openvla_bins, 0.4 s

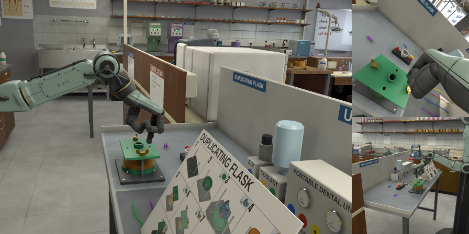R -90 67 1067, -3 97 25, 95 -5 31, 0, tips 27 53 97, 22 65 151, 8 53 90, -13 48 80. Base. Camera 465, 3 -97 -25

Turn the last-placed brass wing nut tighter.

120 122 150 130 72 113 0 128 128 128 128 126 128 128 128 128 128 128 128 128 128 128
